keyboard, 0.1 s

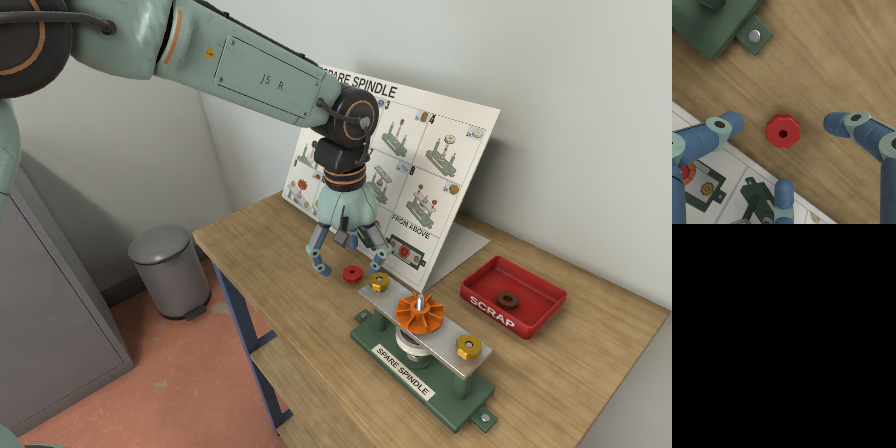R -13 439 492, -1 100 -1, -81 -1 58, 74, tips 0 -45 147, 38 22 146, -39 23 147. Base. Camera 486, -5 59 80, 100 9 0

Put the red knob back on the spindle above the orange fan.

> f9 l1
